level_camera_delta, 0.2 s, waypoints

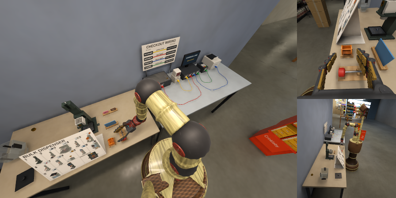R -259 880 238, -74 57 -36, -44 0 90, 72. Base. Camera 1717, 0 81 58, 100 0 0

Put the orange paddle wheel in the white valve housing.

R480519491500500500500 B500499500
